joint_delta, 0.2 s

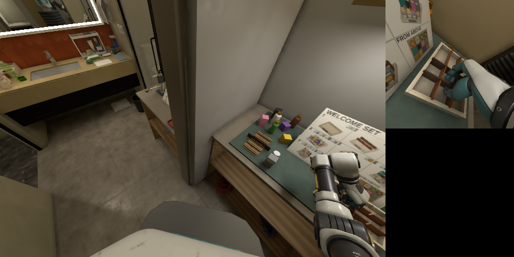R joints 26 33 52 -9 -97 111, 357 -632 57, -3 -7 -100, -65 -76 7, 21, tips 15 29 124, 24 64 126, 6 65 125, -10 41 64, -22 39 60. Torso joints 436. Base. Camera 69 10 717, 65 13 -75, 20 -98 0

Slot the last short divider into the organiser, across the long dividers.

R485504572504456472501t500499500i500500500m500500500r500500501l500500500 B500500500
